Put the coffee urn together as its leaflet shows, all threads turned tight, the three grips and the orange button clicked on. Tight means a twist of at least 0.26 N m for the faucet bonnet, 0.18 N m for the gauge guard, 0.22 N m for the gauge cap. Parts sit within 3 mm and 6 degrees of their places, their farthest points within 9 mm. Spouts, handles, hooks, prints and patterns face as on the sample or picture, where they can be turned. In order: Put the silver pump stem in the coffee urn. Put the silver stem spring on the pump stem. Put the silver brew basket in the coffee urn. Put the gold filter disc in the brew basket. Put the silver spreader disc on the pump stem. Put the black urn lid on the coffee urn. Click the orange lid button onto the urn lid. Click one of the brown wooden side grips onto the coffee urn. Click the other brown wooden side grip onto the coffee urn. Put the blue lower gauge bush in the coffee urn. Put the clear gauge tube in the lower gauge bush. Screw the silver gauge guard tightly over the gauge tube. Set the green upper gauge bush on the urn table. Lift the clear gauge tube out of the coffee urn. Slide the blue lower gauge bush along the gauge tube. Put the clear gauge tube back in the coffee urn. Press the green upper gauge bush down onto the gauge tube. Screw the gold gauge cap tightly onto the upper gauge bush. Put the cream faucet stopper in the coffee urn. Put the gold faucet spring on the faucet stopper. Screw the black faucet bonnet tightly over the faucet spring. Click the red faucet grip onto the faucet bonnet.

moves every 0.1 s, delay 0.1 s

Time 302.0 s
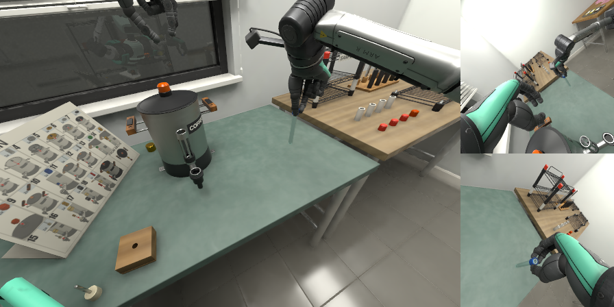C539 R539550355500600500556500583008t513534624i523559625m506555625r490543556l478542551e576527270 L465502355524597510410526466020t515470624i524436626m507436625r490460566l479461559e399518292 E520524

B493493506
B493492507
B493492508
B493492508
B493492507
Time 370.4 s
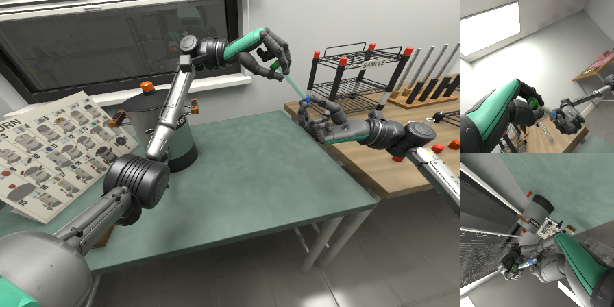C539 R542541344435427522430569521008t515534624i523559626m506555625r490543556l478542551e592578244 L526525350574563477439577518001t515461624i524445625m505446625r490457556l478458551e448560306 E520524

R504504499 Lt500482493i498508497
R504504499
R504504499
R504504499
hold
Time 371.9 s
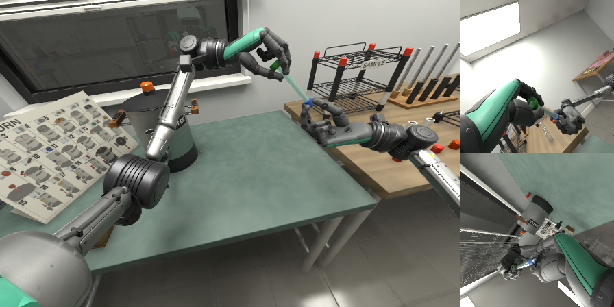C539 R544543344435427522430568520008t515534624i523559626m506555625r490543556l478542551e592579243 L526525350574563477439577518001t515461624i524445625m505446625r490457556l478458551e448560306 E520524

R502501500t501510497i499492497m500498499
R500500501t500499500i500499500m500499500
R499499501i500501500m500501500
R499499500t500499500i499502500m500502500 Lt499482493
Rt501499500i499502500m500503500
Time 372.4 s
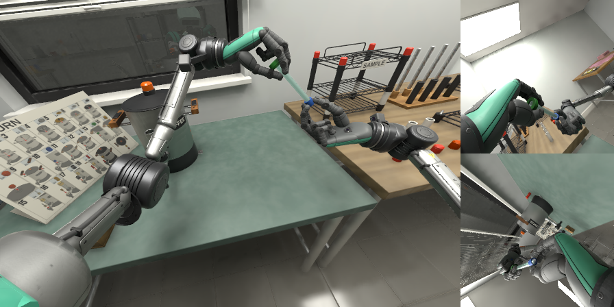C539 R544543344435427522430569520012t514532624i524560626m506556625r490543556l478542551e592578243 L525525350574563477440578518001t515461624i524445625m505446625r490457556l478458551e448560306 E520524

Rt501498500i500503500m500503500
Rt501492500i500508500m500511500r500498503l501498502
Rt501491499m500511500r500497504l500499503
Rr500498506l501498505
Rt500499500l500499504
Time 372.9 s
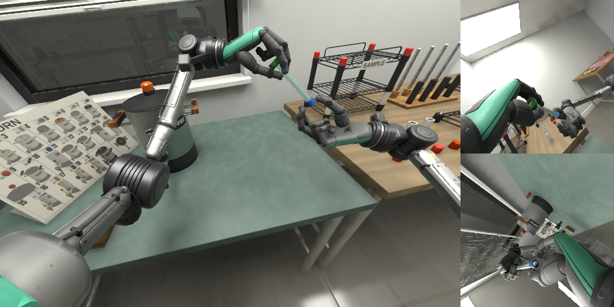C539 R544543344435427522430569520030t515523624i523569626m506568625r490540559l478541553e592579243 L525525350574563477440578518000t515461624i524445625m505446625r490457556l478458551e448560306 E520524

R500500500
Rt500502500r500500502l500500502
Rr500500502
Rt500501500r500500502l501500502 Li498508497m501509495
Rr500500502
hold
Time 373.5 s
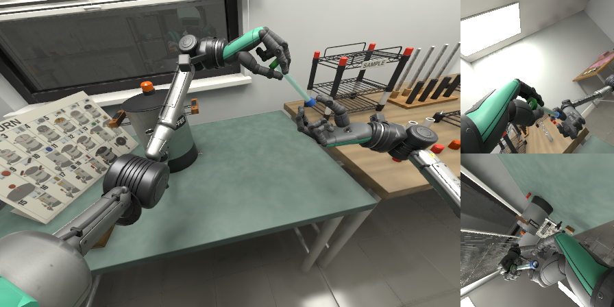C539 R544543344435427522430569520030t515524624i523569626m506569625r490540565l478540558e592579243 L525525350574563477440578518001t515461624i524445625m506445626r490457556l478458551e448560306 E520524

Rl500499501 Lm499508496
hold
R503503498
R509508496 Lm499509495
R516510491501500499500
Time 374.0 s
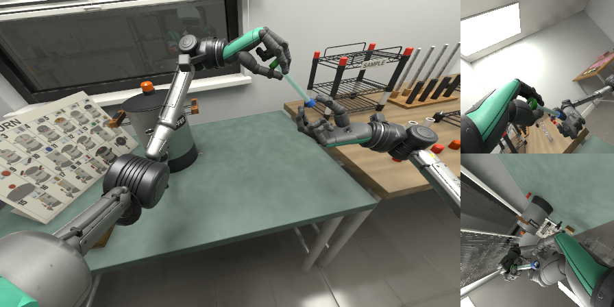C539 R544543344435427522430569520030t515524624i523569626m506569625r490540566l479539560e592579243 L525525350574563477440578518001t514461624i524445625m506445626r490457556l478458551e448560306 E520524

R523506483503499496500
R526499476505497494500 L496498497500500501500
R528495472507497492500 L490496494502500504500
R527492471508496491500 L482495490504499508500
R527492471508496491500 L475493486505498511500
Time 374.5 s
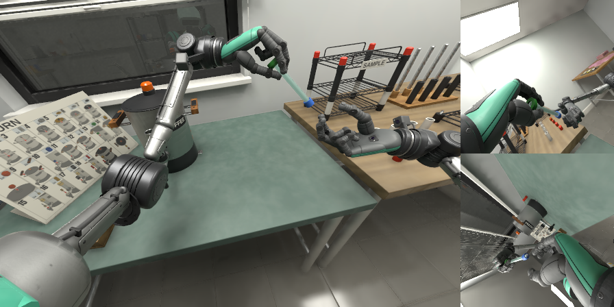C539 R555546335429431516435572523030t515524624i523569626m506569625r490540566l479539560e598578236 L524524349573565477438576519001t514461624i524445625m506445625r490457556l478458551e446560306 E520524

R526490472508496491500 L470493483505498513500e472492501
R523490473508496490500 L469492483505498514500
R520489475510496489500 L469492483506498515500
R516489477511495488500 L469492483506498514500
R515488479511494487500 L469492483506498514500
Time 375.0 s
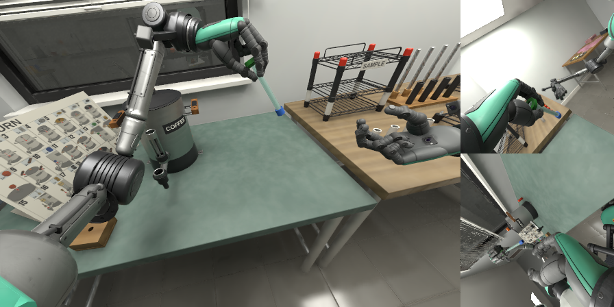C539 R567542321418443503446579530030t515524624i523569626m506569625r490540566l479539560e606573230 L509522341557581487422559522001t514461624i524445625m506445625r490457556l478458551e434556307 E520524

R514487479511494487500 L469493483506498514500
R513487479511495487500 L468494482505498513500
R513487478511495486500 L465495481504498511500t501483493m500510495
R513486478512495486500 L463496480504499510500e470491492
R513487478512494487500 L462497480504499509500e465488488
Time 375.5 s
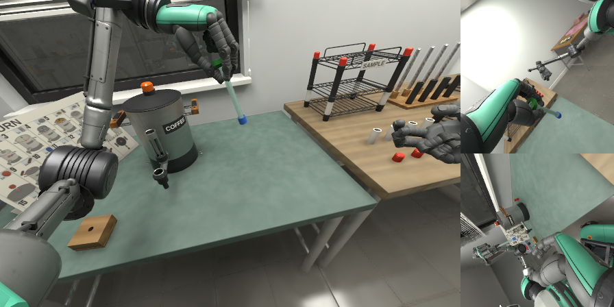C539 R574537309408465486462582542030t515524624i523569626m506569625r490540566l479539560e612566227 L492520333538593497410537523001t514461624i524445625m506445625r490457556l478458551e423551305 E520524

R511489481510495489500 L463497480503499509500e462485485
R509490485508496491500 L463496480503499509500e463484483
R506495490504498494500 L463498480503499509500e464484481
L463497480504498509500e466484479
L467497483503498508500e471485479
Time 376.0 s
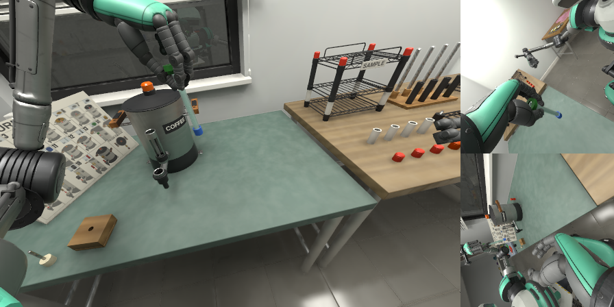C539 R579533300404485475474581552030t515524624i523569626m506569625r490540566l479539560e615560225 L473519323522597504405521523001t515461624i524445625m507445625r490457556l478458551e404544297 E520524

L474498486502499507500e476485481
L485499491501500504500e485490487
L494500496e493496494
hold
hold
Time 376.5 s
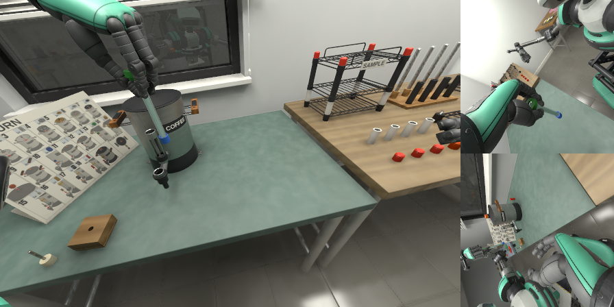C539 R579533300404485475474581552030t515524624i523569626m506569625r490540566l479539560e615560225 L462518317513599508403511521001t515461624i524445625m507445625r490457556l478458551e394538289 E520524

L500499500
R499499500501500500500
hold
R500500500
hold
B500502499
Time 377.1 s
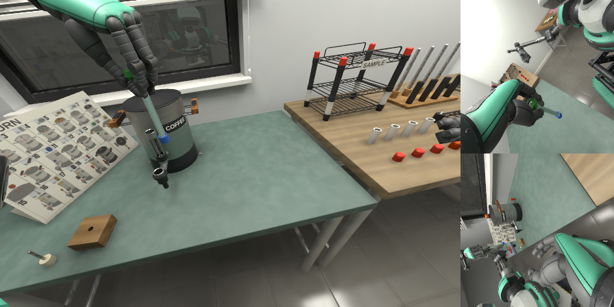C539 R579533300404485475474581553030t515524624i523569626m506569625r490540566l479539560e615560225 L462518317513599508403511521001t515461624i524445625m507445625r490457556l478458551e394538289 E520524

B500503498
Lt502483493i498509496 B499505496
B499506495
B499508494
B499509494
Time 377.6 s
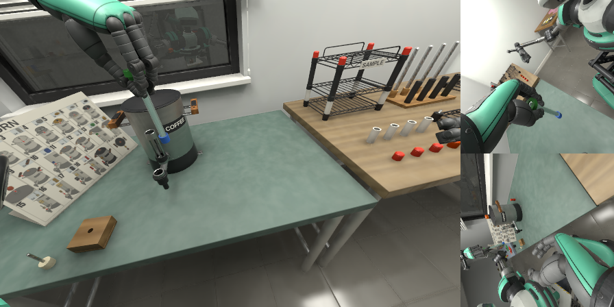C539 R579533300404485475474581553030t515524624i523569626m506569625r490540566l479539560e615560225 L462518317513599508403511521001t516461624i524445624m507445625r490457556l478458551e394538289 E520524

B499510493
B499510492
B499511492
B499511492
B499511492
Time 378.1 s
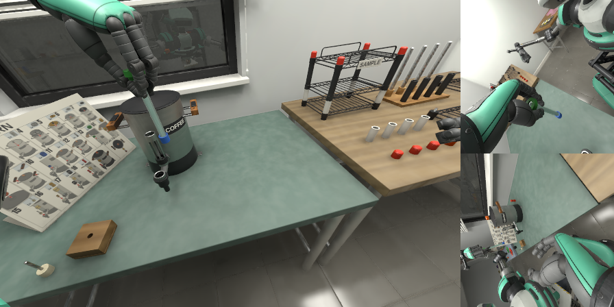C539 R579533300404485475474581553030t515524624i523569626m506569625r490540566l479539560e615560225 L462518317513599508403511521001t516461624i524445624m507445625r490457556l478458551e394538289 E520524

B499510492
B498510493
B499509494
R500499499 B499508495
B499507495
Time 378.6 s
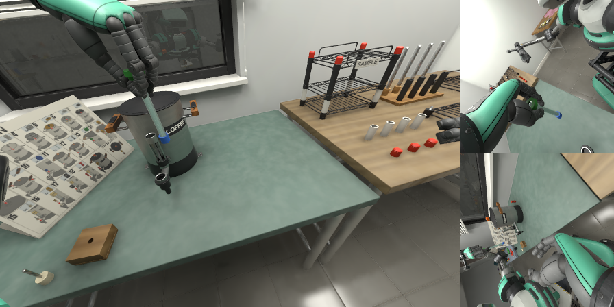C539 R579533300404485475474581553030t515524624i523569626m506569625r490540566l479539560e615560225 L462518317513599508403511521001t516461624i524445624m507445625r490457556l478458551e394538289 E520524

B499505496
B500504497
hold
B499503497
B498510492
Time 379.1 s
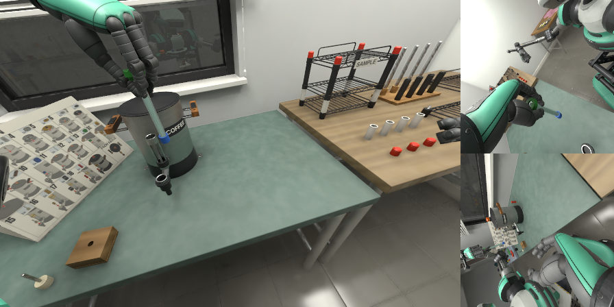C539 R579532300404485475474581553030t515524624i523569626m506569625r490540566l479539560e615560225 L462518317513599508403511521001t516461624i524445624m507445625r490457556l478458551e394538289 E520524

B498522484
B497534476
B496544469
B495553462
B495558458
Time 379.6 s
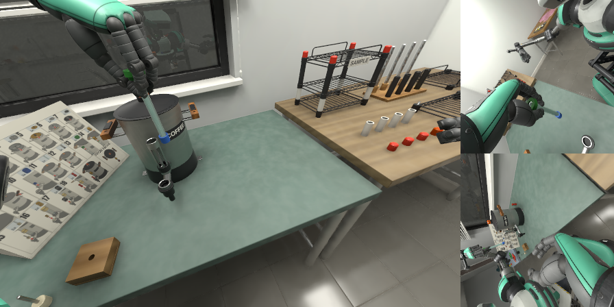C539 R579533300404485475474581553030t515524624i523569626m506569625r490540566l479539560e617560226 L462518317513599508403511521001t516461624i524445624m507445625r490457556l478458551e395538287 E520524

B495561456
B495561456
B495559457
B496553461
B496546466
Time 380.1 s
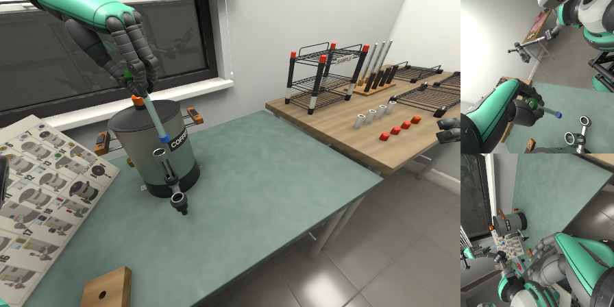C539 R579532300404485475474581553030t515524624i523569626m506569625r490540566l479539560e618560226 L462518317513599508403511521001t516461624i524445624m507445625r490457556l478458551e396538287 E520524

B497537473
B497526481
B498514490
hold
hold
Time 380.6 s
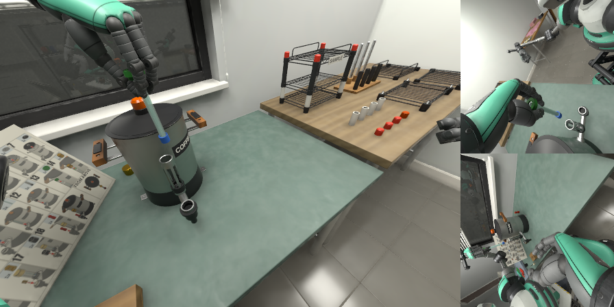C539 R579532300404485475474581553030t515524624i523569626m506569625r490540566l479539560e616560225 L462518317513599508403511521001t516461624i524445624m507445625r490457556l478458551e395538289 E520524

hold
hold
hold
hold
hold
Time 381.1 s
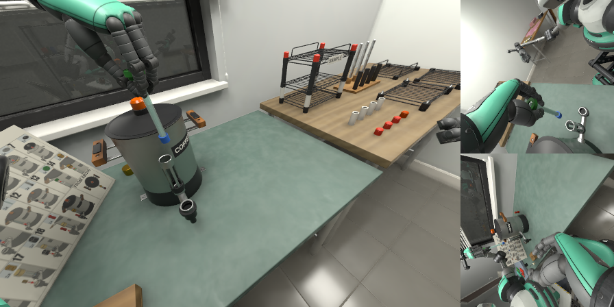C539 R579532300404485475474581553030t515524624i523569626m506569625r490540566l479539560e615560225 L462518317513599508403511521001t516461624i524445624m507445625r490457556l478458551e394538289 E520524

hold
hold
hold
L494507502
L488514504500500501500
L486518505
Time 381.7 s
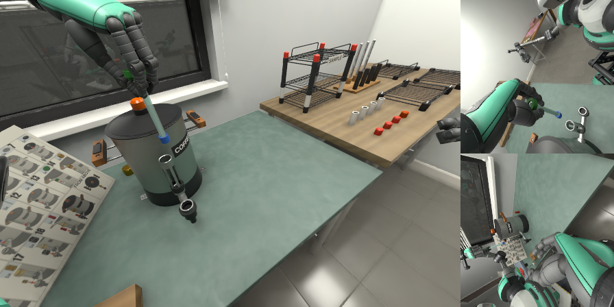C539 R579533300404485475474581553030t515524624i523569626m506569625r490540566l479539560e615560225 L461519317513599508403511521001t516461624i524445624m507445625r490457556l478458551e393538288 E520524

L488517504
L493515502500500501500
L497513501
L499508500
hold
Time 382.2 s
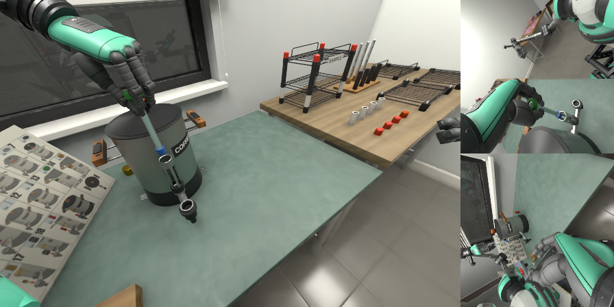C539 R579532300404485475474581553030t515524624i523569626m506569625r490540566l479539560e615560225 L457527319511599508403509522001t516461624i524445624m507445625r490457556l478458551e387539282 E520524

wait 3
L500500500
hold
hold
L500500500
L500502500
L501505498
L501508497
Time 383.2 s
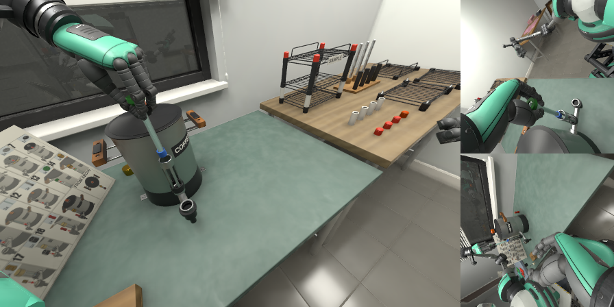C539 R579533300404485475474581553030t515524624i523569626m506569625r490540566l479539560e615560225 L456529319511599508403509522001t516461624i524445624m507445625r490457556l478458551e387540281 E520524

L501510498t500483494i497508497m499510494
L500512500
L500514500
L500518500
L499522500
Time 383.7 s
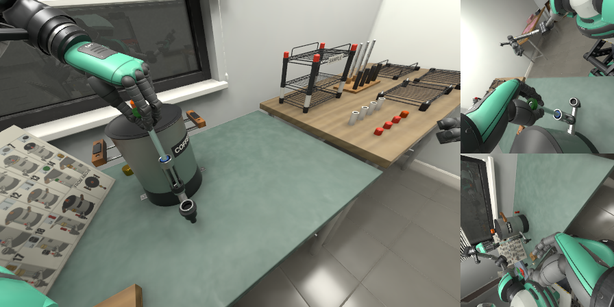C539 R579533300404485475474581553030t515524624i523569626m506569625r490540566l479539560e615560225 L457535319511599508403509522001t516461624i523445625m507446625r490457556l478458551e383539276 E520524

L499525500
L499526500
L500526500
L500525500501499500500
L500519500
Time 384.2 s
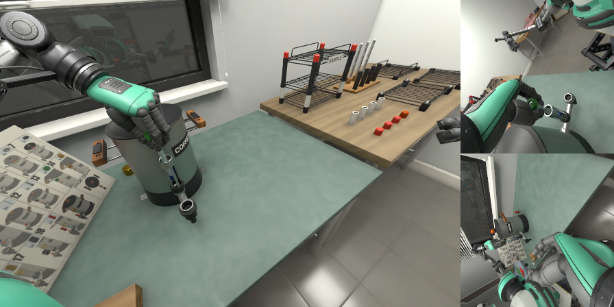C539 R579532300404485475474581553030t515524624i523569626m506569625r490540566l479539560e615560225 L457548319511599507403509522001t516461624i523445625m507446625r490457556l478458551e378530265 E520524

hold
hold
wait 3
L500501499
L500502498
L500503498
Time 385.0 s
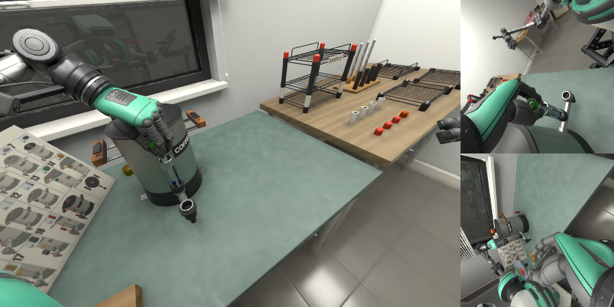C539 R579533300404485475474581553030t515524624i523569626m506569625r490540566l479539560e615560225 L457552319511599508403509522001t516461624i523445625m507446625r490457556l478458551e377526262 E520524

L500503499
L500503499
L500503499
L500502500
L500501500
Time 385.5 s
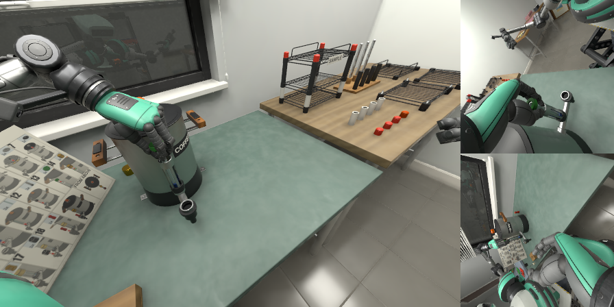C539 R579533300404485475474581553030t515524624i523569626m506569625r490540566l479539560e615560225 L457554318511599508403509522001t516461624i523445625m507446625r490457556l478458551e377524260 E520524

hold
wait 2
L501500499t500487495i499506497m499507496
Lt500496499i500502499m500502499
Lt500501500i500499500m500499500
Lt500501500i500498500m500499500
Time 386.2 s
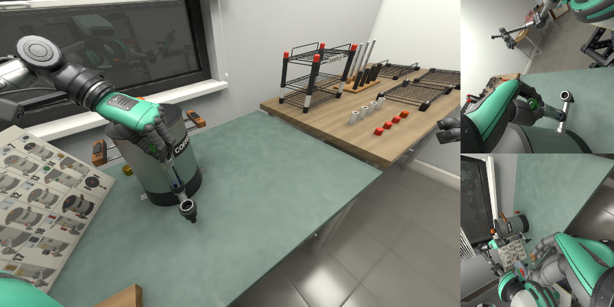C539 R579533300404485475474581553030t515524624i523569626m506569625r490540566l479539560e615560225 L457554318511599508403509522002t515462624i524445624m506445625r490457556l478458551e377524260 E520524

Lt500502500i499498500m500499500
Lt500502500i499498500m500498500
Lt500506500i500495501m500493500r500501501l500501501
Lt500509500i500491501m500490500r500503503
Lt500509500i500494500m500493500r500502506l501502505
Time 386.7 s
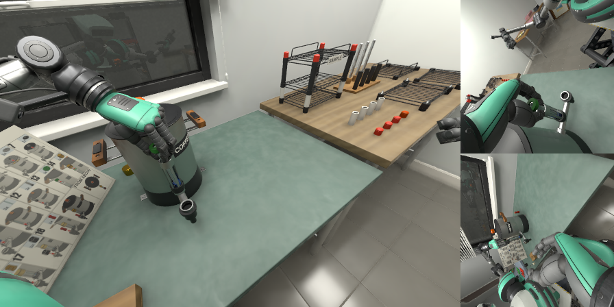C539 R579533300404485475474581553030t515524624i523569626m506569625r490540566l479539560e615560225 L457554318511599508403509522010t515465624i523440625m506441625r490458556l478458551e377524260 E520524

Lt500504500i500498500r500501504l501501504
Lt499500500r500500503l501502504
Lt500499500m500501500r500499504l500501504
Lt500499500l500500504
Lr500500502
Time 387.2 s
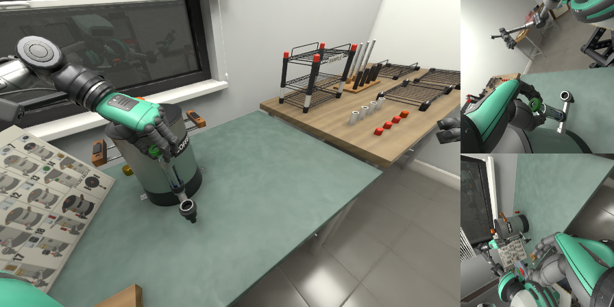C539 R579532300404485475474581553030t515524624i523569626m506569625r490540566l479539560e615560225 L457554318511599508403509522023t515472624i524435625m506434625r490460563l479461557e377524260 E520524

Lr500500502
hold
Lr500500501
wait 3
Lt500505500i500494500m500494500
L500499500t500507500i500492500m500492500
L499498499499501500500i500494500
L499498498
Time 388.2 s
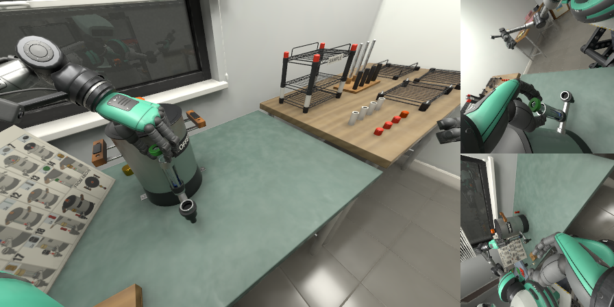C539 R579533300404485475474581553030t515524624i523569626m506569625r490540566l479539560e615560225 L457554318511599508403509522031t515476624i524430625m506430625r490460566l478461560e377525260 E520524

L499497498498500500500
L499495497497500501500
L499493497
L499491498498500501500
L500490499499500500500
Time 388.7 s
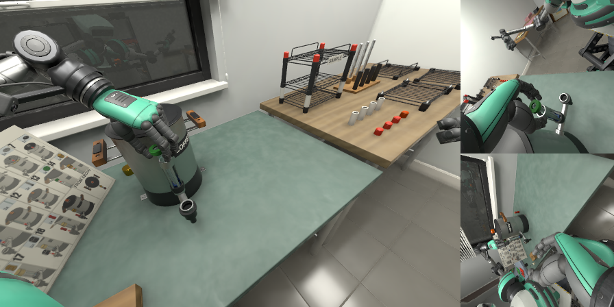C539 R579533300404485475474581553030t515524624i523569626m506569625r490540566l479539560e615560225 L457552317510599504403509522036t515479624i524427625m506427625r490460566l478461560e377526262 E520524

L500491499
L500493499
L500495500
L500497500
hold
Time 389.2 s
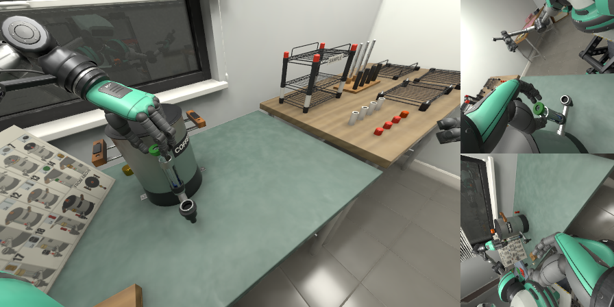C539 R579533300404485475474581553030t515524624i523569626m506569625r490540566l479539560e615560225 L456548316510599504403509522036t515479624i524427625m506427625r490460566l478461560e378528264 E520524

hold
L500499499501500502500t500496500i500503500m500503500
L500498499502500503500t500494500i500505500m500505500
Li500505500m500505500
L500499500501500501500t500495500i500505500m500505500
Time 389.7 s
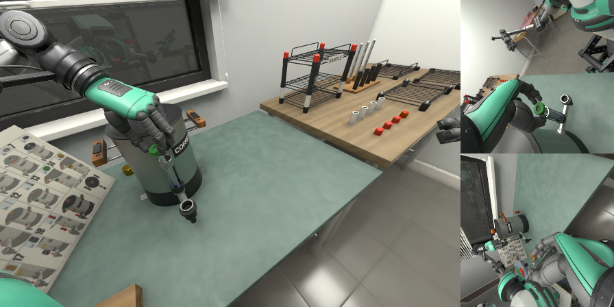C539 R579533300404485475474581553030t515524624i523569626m506569625r490540566l479539560e615560225 L456547316507600505403506522028t515474624i524431626m506431625r490460566l478461560e378529265 E520524

Lt500496500i500505500m500505500
Lt500501500i500506500m500500499
Lt500497499i500501499m500502499
Lt501491498i500502499m500503499r500500499l501500499
Lt501486497i499503499m500506499r500500497l501500497
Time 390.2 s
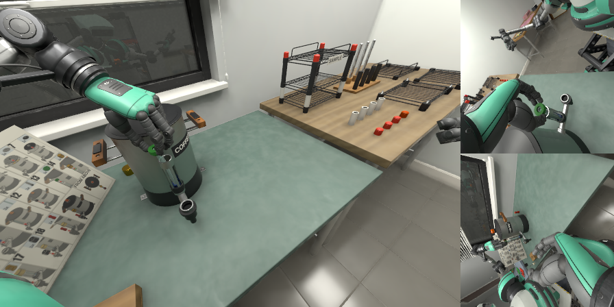C539 R579533300404485475474581553030t515524624i523569626m506569625r490540566l479539560e615560225 L456547316507600506403506522024t515474625i524435625m506433625r490460566l478461559e378530265 E520524

Lt501490498m500505499
Li499505499r500500497l501500497
Lt501491498m499506498r500500497
Ll500500498
Lt501490498r500500497l500500498
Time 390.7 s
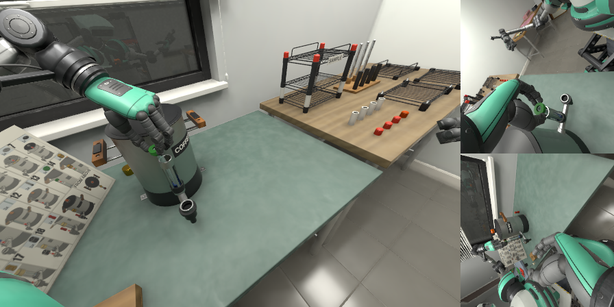C539 R579533300404485475474581553030t515524624i523569626m506569625r490540566l479539560e615560225 L456547316507600506403506522023t515472624i524435626m506433626r490460561l479461555e378530265 E520524

Lt500490497l500500498
L501500500499500500500t500489497i499505498r500499497l500499498
L502499502497500501500l500499498
L502499504495501502500r500499498
L503499506495501502500m500506498l500499499
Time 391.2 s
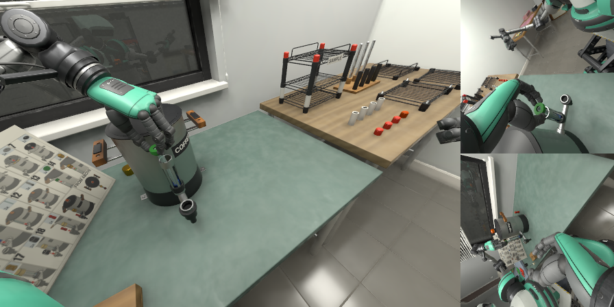C539 R579532300404485475474581553030t515524624i523569626m506569625r490540566l479539560e615560225 L457547317506600503403505522022t515472624i524435625m506434625r490459558l479460552e379532267 E520524

L503499505495500502500t501488497r499499499l500499499
L503499504495500502500m500507497
L502500502497500502500i499506499r500499499
Lr500499499
Lt500487497
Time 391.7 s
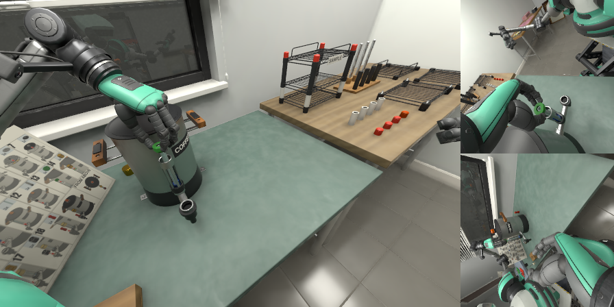C539 R579532300404485475474581553030t515524624i523569626m506569625r490540566l479539560e615560225 L458547319503600496402504522022t515472624i523436625m506434625r490458556l478459551e385543278 E520524

hold
hold
L500499500
L500498500
L500497500
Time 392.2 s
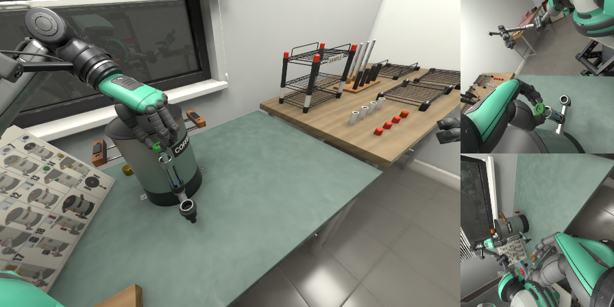C539 R579533300404485475474581553030t515524624i523569626m506569625r490540566l479539560e615560225 L458547319503600496402504522022t515472625i523436625m506434625r490457556l478459551e385543278 E520524

hold
L500498499
L500499498
L499499498
hold
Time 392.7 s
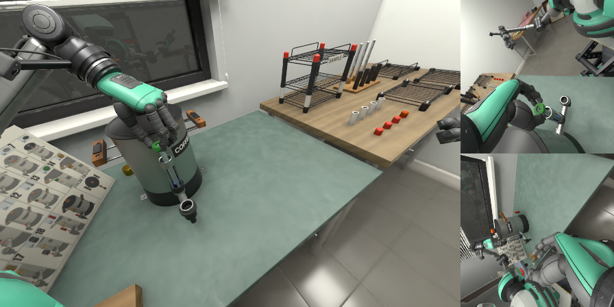C539 R579533300404485475474581553030t515524624i523569626m506569625r490540566l479539560e615560225 L458546318503600496402504522022t515472625i523436625m506434625r490457556l478459551e385543278 E520524

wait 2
L500500499
L500499498
L499499497
hold
L499500498
